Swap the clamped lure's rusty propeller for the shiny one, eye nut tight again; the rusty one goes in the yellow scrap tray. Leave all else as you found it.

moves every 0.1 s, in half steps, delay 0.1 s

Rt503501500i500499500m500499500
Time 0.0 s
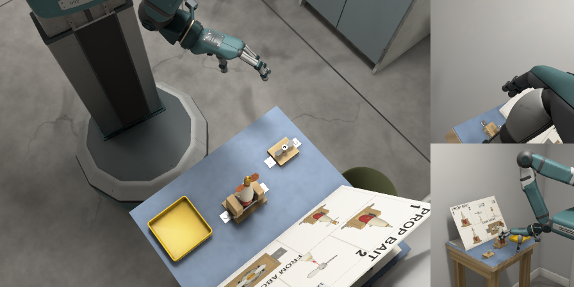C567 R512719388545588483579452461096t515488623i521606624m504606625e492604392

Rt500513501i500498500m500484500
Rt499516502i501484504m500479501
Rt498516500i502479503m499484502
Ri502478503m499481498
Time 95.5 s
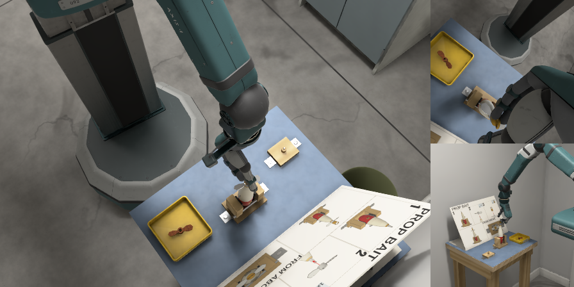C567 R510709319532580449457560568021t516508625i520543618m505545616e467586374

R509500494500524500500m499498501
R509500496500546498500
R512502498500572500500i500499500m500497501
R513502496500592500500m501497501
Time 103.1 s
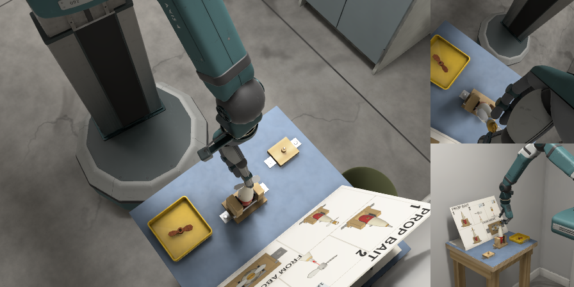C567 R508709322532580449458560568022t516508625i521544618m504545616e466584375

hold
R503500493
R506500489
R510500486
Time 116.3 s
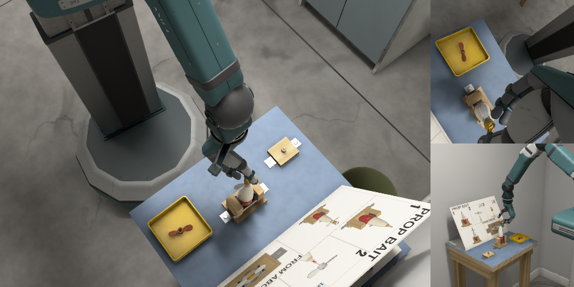C567 R507709321552580469431561540021t516508625i521544618m505544616e463584373

R496500478500410500500
R500500476500404500500
R504500475500400500500
R508500476500398500500
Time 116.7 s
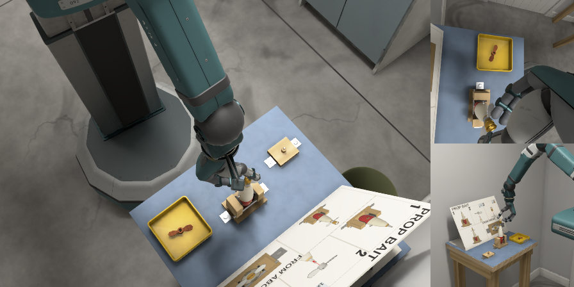C567 R507709317560580509421560489021t516508625i521544618m505544616e462587368

R512500477500396500500
R519500480500396500500
R523500484500394500500
R526500489500390498500
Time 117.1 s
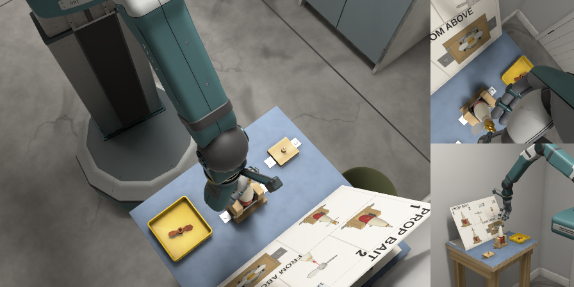C567 R509709314536580548452560436021t516508625i521544618m505544616e463593364

R528500495498388498500
R529500501500386498500
R528500507500386500500
R526500511500384500500
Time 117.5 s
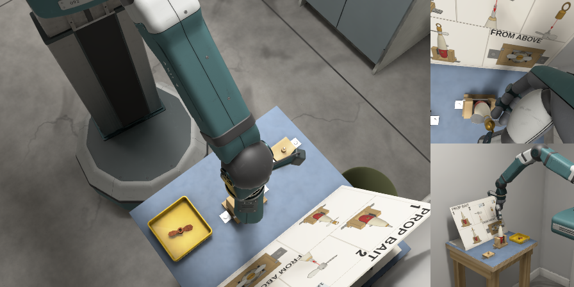C567 R514709314488580559516560422021t516508625i521544618m505544616e468600363

R523500516500382500500
R518500523500382500500
R513498526500384500500
R507500529500382500500
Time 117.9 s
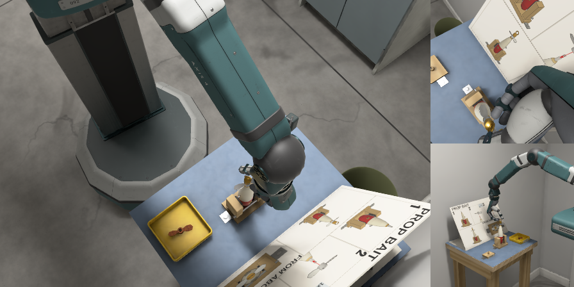C567 R517709317447580528570560463021t516508625i521544618m505544616e473602366

R501500530500382500500
R493500530500386500500
R489498526500386500500
R482500524500388500500
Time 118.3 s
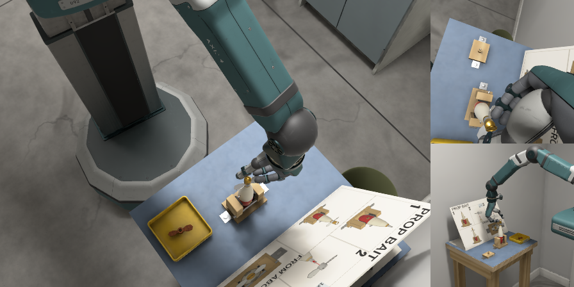C567 R516709321444580477574560530021t516508625i521544618m505544616e474596372

R479500520500390500500
R476500515500392502500
R473498509500394502500
R472500503500396502500
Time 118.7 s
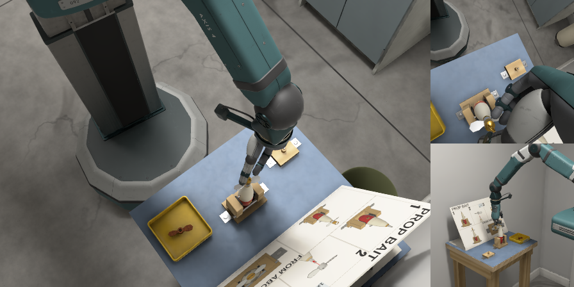C567 R514709324474580446536560571021t516508625i521544618m505544616e473591375

R473500497500398500500
R474500491500400500500
R475500488500408502500
R484500491500444500500
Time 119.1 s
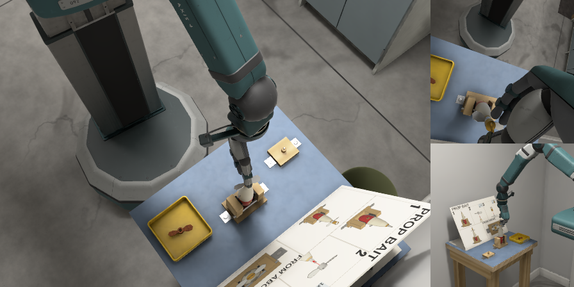C567 R509709323524580444469561573021t516508625i521544618m505544616e467585375

R495500497500480500500
hold
hold
R503500495
